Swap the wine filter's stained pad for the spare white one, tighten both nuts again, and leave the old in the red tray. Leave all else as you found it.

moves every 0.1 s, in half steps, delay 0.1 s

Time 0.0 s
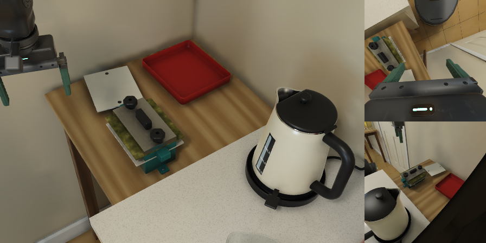C547 R437647402500600500404500471110e423577311

hold
R501512501500504500500
R507530507500514500500
R519540515500538500500
R532540527500568500460
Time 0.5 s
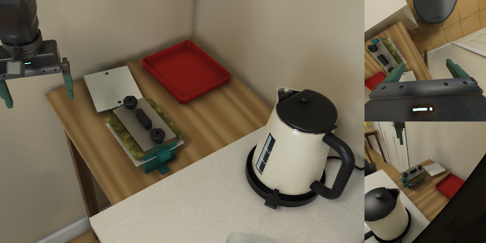C547 R439653404500600500401500484110e423577314

R544532535500592500460
R547524538500602500460
R548518539501606499473
R547514541501608499500
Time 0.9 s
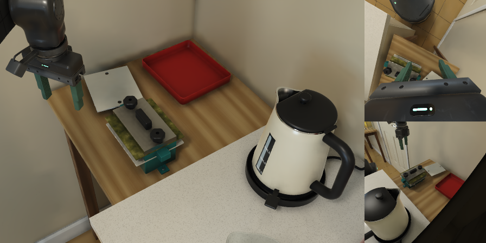C547 R449659412500600500417500555070e425579325

R547512541500608500500
R548510539500608500500
R548510539501608499500
R548510539501606499500
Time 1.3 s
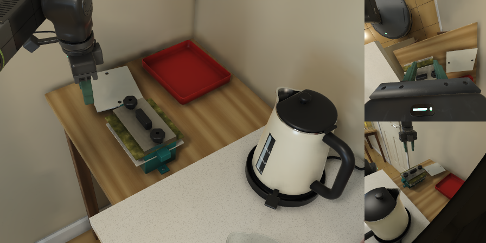C547 R460661421500600500483500599043e429583336

R548512539500606500500
R548514539500608500500
R547516538501606499500
R545520537501604499500
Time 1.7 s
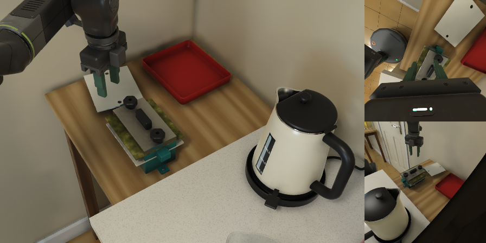C547 R471665430500600500559500580043e434588347

R541528533501592499500
R534538529501574499500
R522538518501550499500
R510532507500524500500
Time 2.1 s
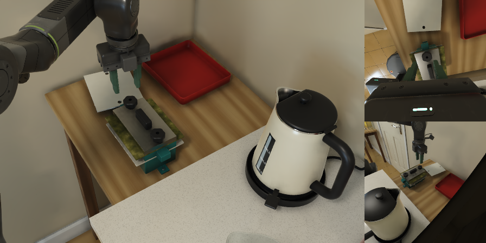C547 R478673437500600500593500536043e438593355

R500518500
R497506497
R497500497
hold
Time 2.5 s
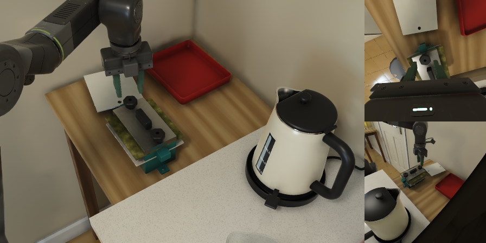C547 R479675437500600500594500534043e439594356

hold
hold
hold
R498496496
R497496494
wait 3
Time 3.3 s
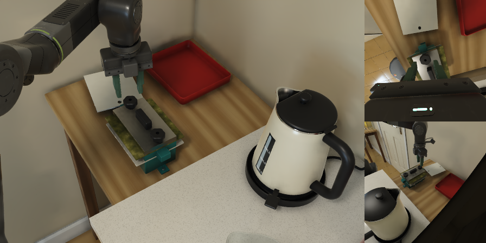C547 R478675437500600500594500534043e439594356

R498514496
R500528494
R498534496
R498532496
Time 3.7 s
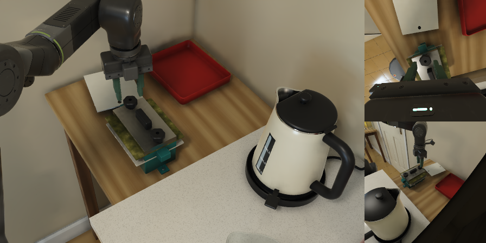C547 R478679436500600500594500534043e439594357

R498528496
R500522497
R499510499
hold
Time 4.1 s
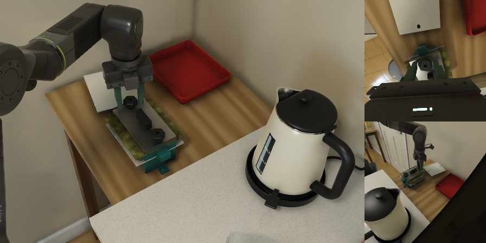C547 R479686436500600500594500534043e440595358

hold
R498498496501500499483
hold
hold
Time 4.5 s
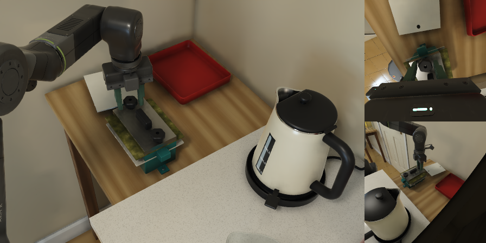C547 R478686436500600500594499534043e439595358

R499498499
hold
hold
R497498497499454501492
R497498497499408501500
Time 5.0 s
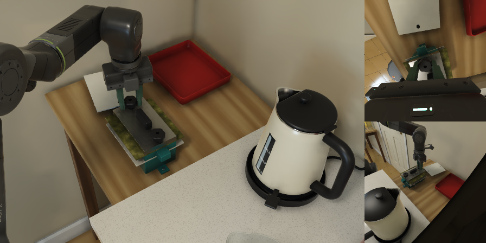C547 R479686436501600500593499537033e439595358

R497498497500390500500
R497498497500390500500
R496498496499390501500
R496498496499388501500
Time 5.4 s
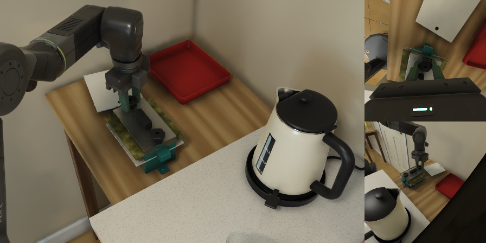C547 R479685437500600501537499593033e439595358

R496498496500388500500
R494498495500388500500
R496498493500388500500
R496498493499388499500
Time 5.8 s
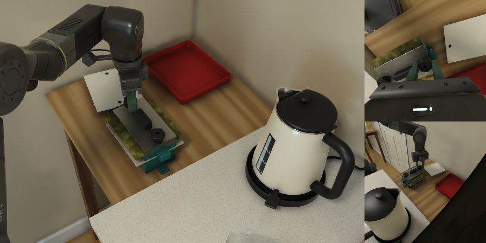C547 R479685437500600501456499590033e440595358

R496498493499390499500
R497498492500390500500
R497498492499388499500
R497498492499388499500
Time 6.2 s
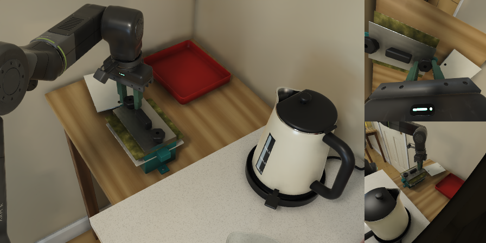C547 R479685437500600501404500528033e439595358

R498498490499390499500
R498498490499390499500
R498498490499388499500
R500498492499388499500
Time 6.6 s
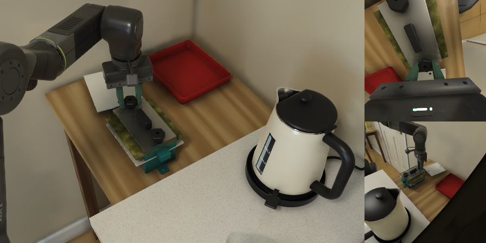C547 R478685437500600500415500448033e439595358

R500496492501390499500
R501496493501390499500
R501496493501388499500
R501496493501388499500
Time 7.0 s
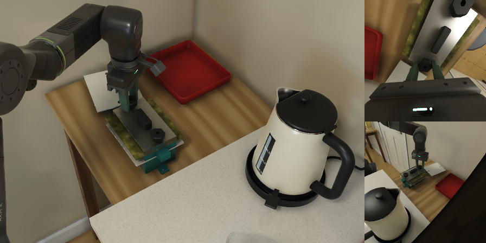C547 R478685437499600500481500402033e439595358

R503496494501390499500
R503496494501390499500
R501496496501388499500
R501496496501396499510
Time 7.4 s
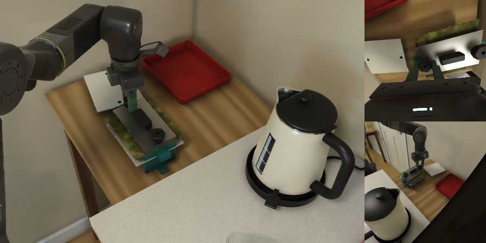C547 R478685436500600500560500420033e439595358

R503496497503436500500
R501498499503476500500
R500498497
R499498499500500500500
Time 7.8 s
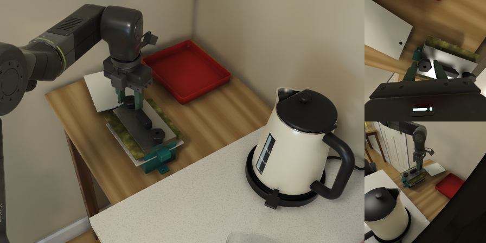C547 R479685436500600500586500449043e439595358

hold
hold
hold
R498498496500548500500
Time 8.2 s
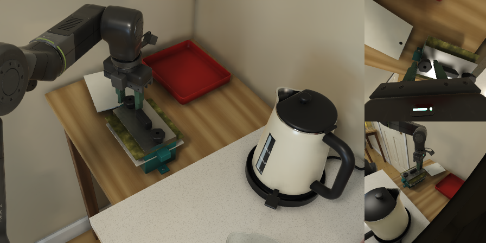C547 R478685436500600500586500449043e439595358

R497498497500598500500
R499498499500616500500
R499498499500618500500
R500498497500618500500
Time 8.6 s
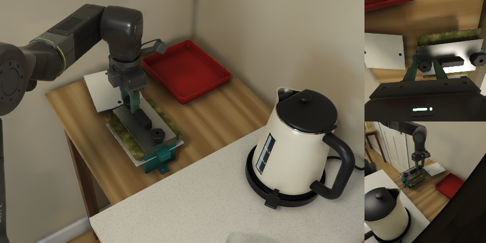C547 R478685437500600500534500406043e439595358

R500496497500618500500
R499496499500618500500
R497498497500618500500
R497498497500616500500
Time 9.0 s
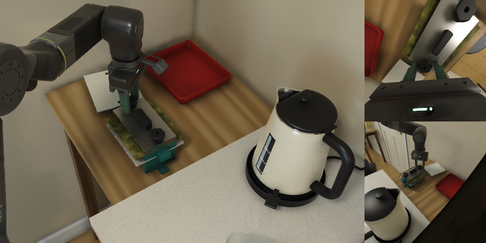C547 R478685437500600500448500414043e439595358

R500498497499616499500
R500498497499618499500
R499498499500618500500
R497498497500618500500
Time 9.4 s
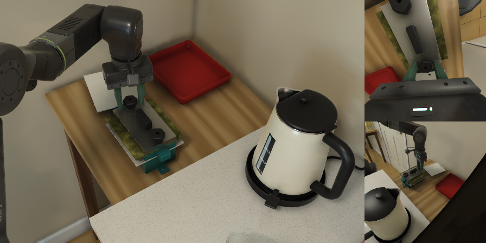C547 R478685437500600500401500486043e439595358

R498498496500618500500
R499498499501616499500
R499498499501616499500
R497498497500618500500
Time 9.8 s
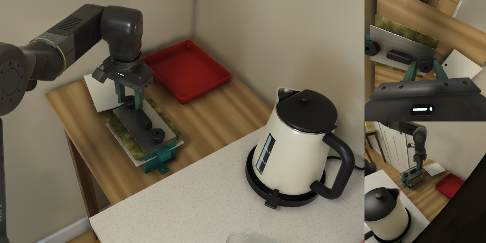C547 R478685437500600500426500567043e439595358

R500498497501618501500
R500498497501618501500
R498496496500618500500
R497498497500618500500
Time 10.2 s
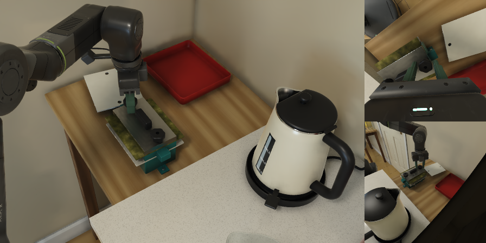C547 R478685437500600500506500600043e439595358

R499498499500616500500
R500498497500616500500
R500498497500618500500
R497498497500618500500
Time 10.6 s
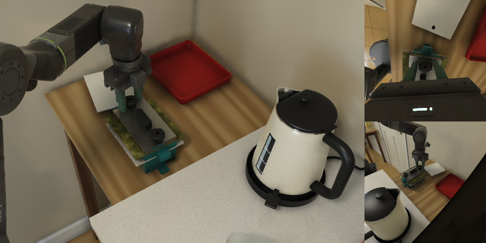C547 R479685437500600500581500559043e440595358

R497498497500610500483
R499498499501568499500
R500498497501524499500
hold
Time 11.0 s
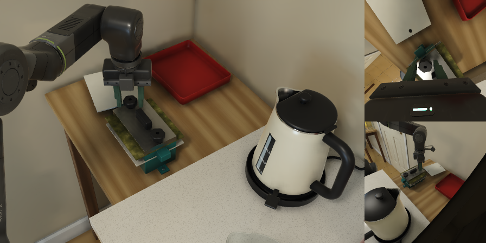C547 R478685437500600501600500499041e439595358

hold
hold
R498498496500500500492
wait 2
R498498496500450500500
R498498496500402500500
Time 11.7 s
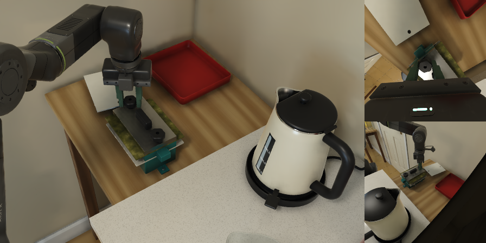C547 R478685437500600501599500513033e439595358

R497498497500384500500
R497498497500382500500
R497498497500380500500
R498498496500380500500
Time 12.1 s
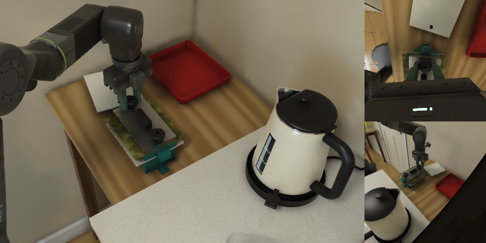C547 R479685437500600500554500584033e439595358

R498498496500380500500
R498498496500380500500
R498498496500380500500
R497498494500382500500
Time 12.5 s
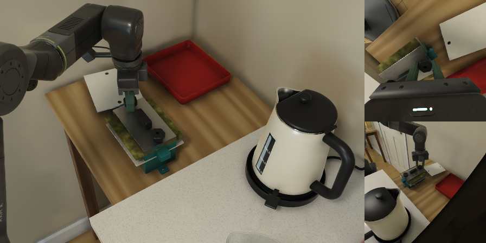C547 R479685437500600500468500595033e440595358

R497496494501382499500
R497496494500380500500
R497496494500380500500
R497496494500380500500
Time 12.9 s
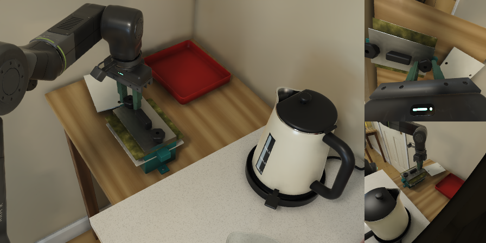C547 R478685437500600500407500536033e439595358

R497496494500380500500
R498496493500382500500
R498496493500382500500
R500496494500380500500
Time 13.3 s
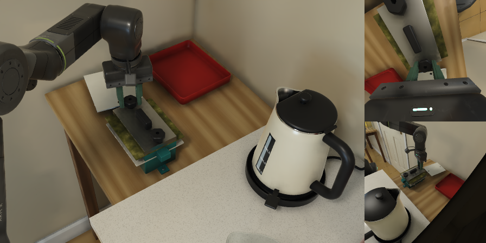C547 R478685437500600500413500450033e439595358

R500496494500380500500
R500496494500382500500
R500496494500382500500
R500496494500380500500
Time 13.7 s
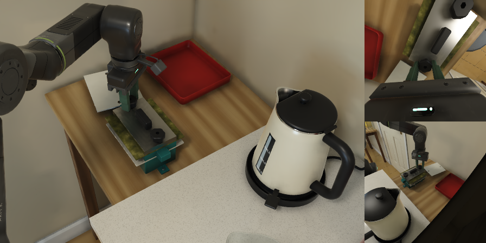C547 R478685437500600500483500401033e439595358

R500496494500380500500
R498496496500380500500
R500496497500380500500
R500496497500390500510
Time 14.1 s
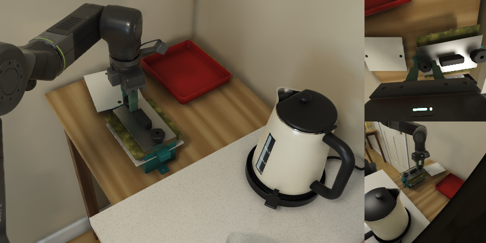C547 R478685437500600500566500425033e439595358

R500496497500430500500
hold
hold
R499500499501508501500
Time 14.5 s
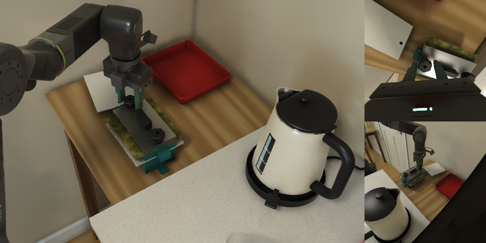C547 R478685436500600500586500449043e439595358

R499500499501548501500
R498498496500594500500
R498496496500614500500
R497498497500616500500
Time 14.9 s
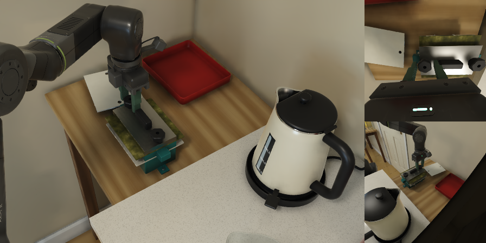C547 R478685436500600500544500410043e439595358

R499498499500618500500
R499498499500618500500
R500498497500618500500
R498498496500618500500
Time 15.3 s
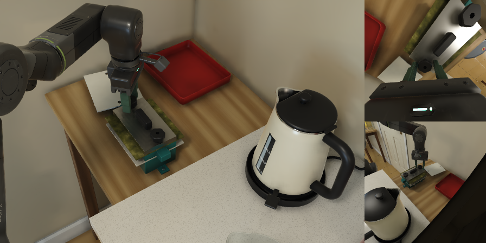C547 R478685437500600500458500409043e439595358

R498498496500616500500
R497498497500616500500
R499498499500618500500
R499498499500618500500
